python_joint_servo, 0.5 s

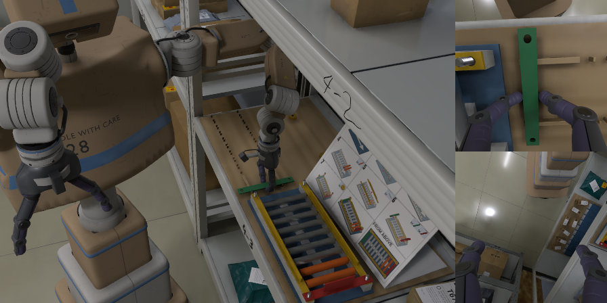R joints 151 8 -123 82 -85 61 58, 368 -179 453, 0 0 -100, 0 100 0, 126, tips 0 -74 146, 0 74 147. L joints 84 89 -124 125 -54 -22 98, 170 459 25, 0 0 -100, -94 34 0, 22, tips 0 19 146, 0 -20 146. Torso joints 545. Base. Camera 946 -302 1046, -60 48 -64, 62 79 0
right.servo_j([2.629, 0.147, -2.148, 1.430, -1.479, 1.056, 1.010])
right.gripper.move(0.126)
right.move_thumb(0.000, -0.074, 0.146)
right.move_index(0.000, 0.074, 0.147)
left.servo_j([1.461, 1.562, -2.164, 2.174, -0.951, -0.380, 1.710])
left.gripper.move(0.022)
left.move_thumb(0.000, 0.019, 0.146)
left.move_index(0.000, -0.020, 0.146)
torso.move(0.545)
base.move(0.000, 0.000, 0.000)

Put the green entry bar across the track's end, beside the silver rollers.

left.gripper.move(0.002)
left.move_thumb(0.000, 0.005, 0.141)
left.move_index(0.000, 0.001, 0.139)
